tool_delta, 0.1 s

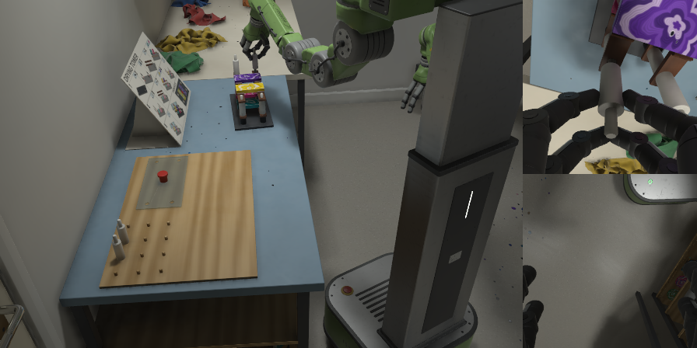R 558 865 1615, 0 100 0, -88 0 -47, 126, tips 18 -74 147, 18 74 147, -18 74 147, -18 -74 147. L -63 707 1769, -17 91 37, -92 0 -40, 16, tips 19 17 146, 18 -16 146, -18 -5 143, -18 7 143. Base. Camera 887, -3 58 81, 100 5 0

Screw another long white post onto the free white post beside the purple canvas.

R500500500500500500500 L502501506499499500486t500488495i500518493m500507497r500493497 B500500500
